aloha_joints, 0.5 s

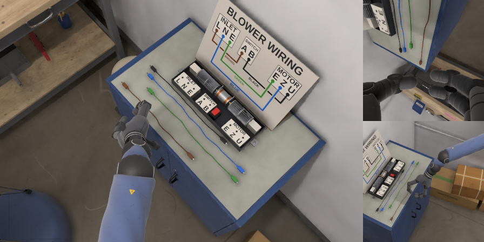R joints 76 74 -96 111 -30 5 -62, 750 -351 159, 42 57 -71, -88 8 -46, 21, tips 0 -23 158, 15 21 160, -15 21 160. Torso joints 901. Base. Camera 536 -736 1184, 28 23 -93, 64 -77 0
[1.323, 1.293, -1.683, 1.931, -0.526, 0.089, -1.075, 0.14, 0.000, -0.023, 0.158, 0.015, 0.021, 0.160, -0.015, 0.021, 0.160, 0.901, 0.000, 0.000, 0.000]

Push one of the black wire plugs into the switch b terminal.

[1.432, 1.192, -1.738, 1.896, -0.694, 0.034, -0.916, 0.14, 0.000, -0.023, 0.158, 0.015, 0.021, 0.160, -0.015, 0.021, 0.160, 0.903, 0.000, 0.000, 0.000]
